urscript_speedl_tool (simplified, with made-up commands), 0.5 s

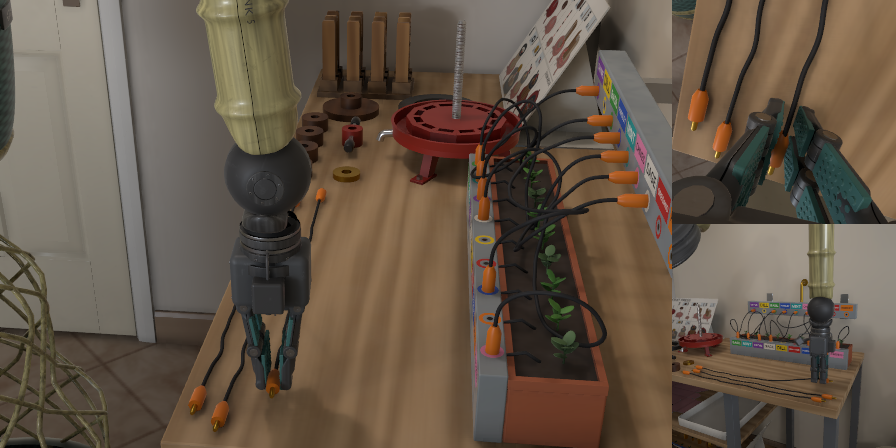R -69 595 846, 0 100 0, 100 0 -3, 13. Base. Camera 642, 0 45 89, 100 0 0

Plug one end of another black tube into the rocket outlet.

speedl(in_tool([-0.015, 0.135, -0.232, 0.00, 0.00, -0.71]), a=5)
rq_move(255)
set_base([0.000, 0.000, 0.000])
